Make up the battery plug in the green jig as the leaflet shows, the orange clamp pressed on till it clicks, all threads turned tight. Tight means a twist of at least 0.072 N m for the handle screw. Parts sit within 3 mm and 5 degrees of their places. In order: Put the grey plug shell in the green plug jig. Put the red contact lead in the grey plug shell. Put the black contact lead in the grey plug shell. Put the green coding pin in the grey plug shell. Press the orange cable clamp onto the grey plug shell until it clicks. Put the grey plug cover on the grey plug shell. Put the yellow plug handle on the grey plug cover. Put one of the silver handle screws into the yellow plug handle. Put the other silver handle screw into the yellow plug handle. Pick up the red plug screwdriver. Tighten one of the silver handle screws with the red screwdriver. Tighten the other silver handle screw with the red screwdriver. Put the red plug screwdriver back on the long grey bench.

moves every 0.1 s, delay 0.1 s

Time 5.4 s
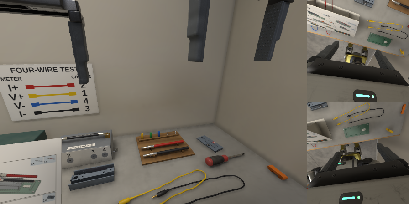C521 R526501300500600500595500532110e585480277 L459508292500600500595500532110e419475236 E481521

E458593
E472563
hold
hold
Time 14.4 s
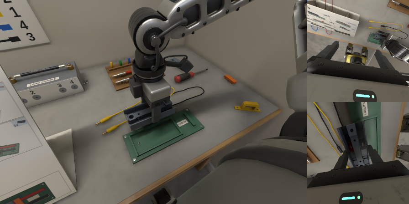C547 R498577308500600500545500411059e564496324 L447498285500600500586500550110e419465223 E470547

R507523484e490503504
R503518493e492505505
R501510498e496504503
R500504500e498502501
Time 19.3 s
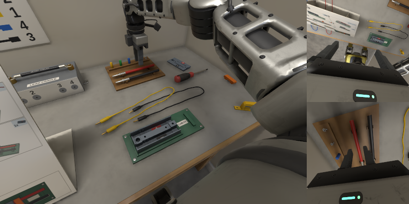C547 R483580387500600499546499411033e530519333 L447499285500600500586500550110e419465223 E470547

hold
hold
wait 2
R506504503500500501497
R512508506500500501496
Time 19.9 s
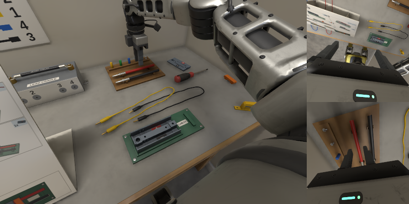C547 R483581387500600500546500411033e530519333 L447499285500600500586500550110e419465223 E470547

R515512507500500500500
R513515507
R508517504
R503516502
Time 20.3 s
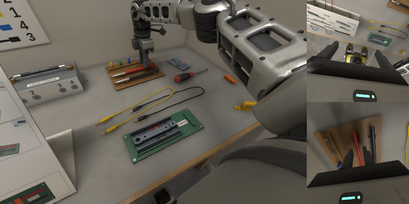C547 R489586390500600500546500411029e534522334 L447499285500600500586500550110e419465223 E470547

R501511500
R500506500
hold
hold
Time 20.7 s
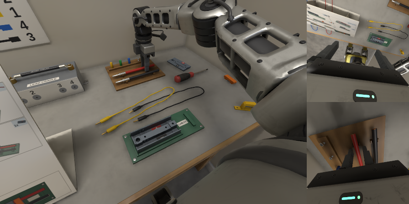C547 R490591390500600500546500411029e534524334 L447499285500600500586500550110e419465223 E470547

R500499500500500500472
hold
R500500500
hold
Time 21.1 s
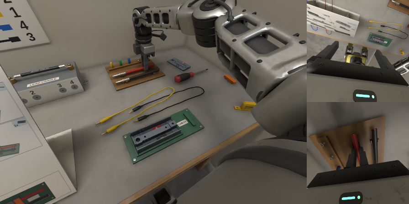C547 R490591390500600500546500411011e534524334 L447499285500600500586500550110e419465223 E470547

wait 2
R500488500
R501475498
R505467486
R511469472
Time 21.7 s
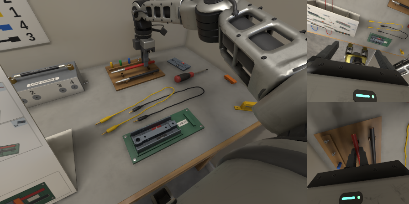C547 R490584389500600500546500411011e535522334 L447499285500600500586500550110e419465223 E470547

R516481461e547472495
R519494454e547479493
R521501449e547486491
R523501445e546491489
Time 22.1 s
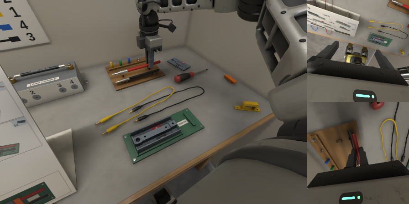C547 R497577371500600500546500411011e554510332 L447499285500600500586500550110e419466223 E470547

R524501442e544493486
R524502441e542501486
R524502441499501500500e540511487
R524501442
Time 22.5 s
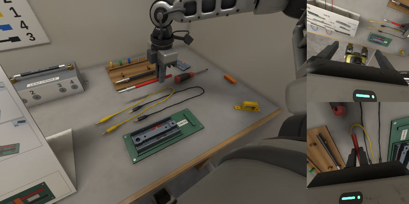C547 R507578347500600500546500411011e573508326 L447499285500600500586500550110e419465223 E470547

R524501443
R524502444
R520506452
R514512465
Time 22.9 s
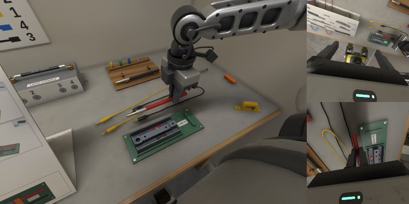C547 R517579322500600501545501411011e588513320 L447499285500600500586500550110e418465223 E470547

R508513479
R504510491
R501505498
R500502500
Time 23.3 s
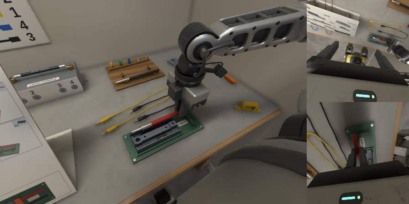C547 R521583315500600500545500411011e592516318 L447499285500600500586500550110e419465223 E470547

hold
hold
R500500500
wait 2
R500500500
R500502500
R500504500
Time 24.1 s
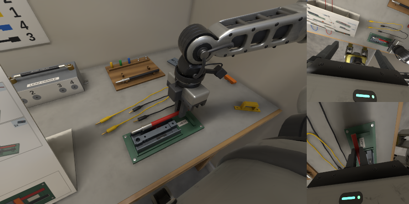C547 R521584315500600500545500411011e592517318 L447499285500600500586500550110e419465223 E470547

R500505500
R500504500
R500504500
R500505499
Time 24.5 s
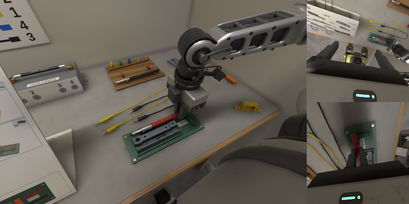C547 R521586315500600500545500411011e592517318 L447499285500600500586500550110e419465223 E470547

R500505499
R500504500
R500504500
R500505500
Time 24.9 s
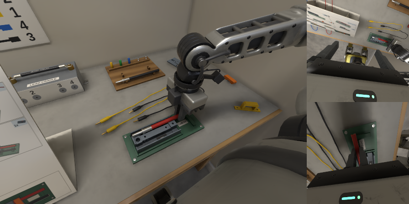C547 R521588315500600500545500411011e591518319 L447499285500600500586500550110e419465223 E470547

R500505500
R500504500
R500504500
R500504500
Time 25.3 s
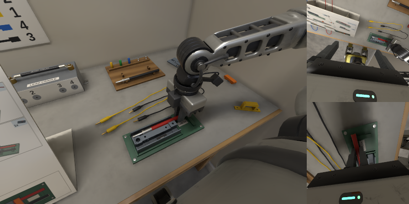C547 R521590315500600500545500411011e591519319 L447499285500600500586500550110e419465223 E470547

hold
hold
R500501500500500500512
hold
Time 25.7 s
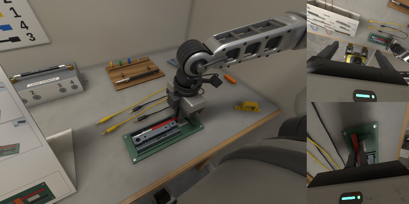C547 R521591315500600500545500411011e591519319 L447499285500600500586500550110e419465223 E470547

R500500500
hold
hold
hold
R500487500
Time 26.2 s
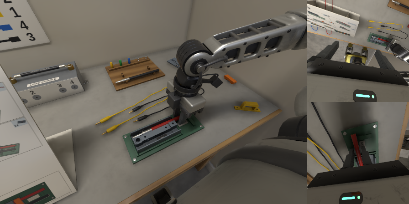C547 R521591315500600500545500411023e591519319 L447499285500600500586500550110e419465223 E470547

R498475503
R492471515
R485473529499500499503
R477482542497500498500
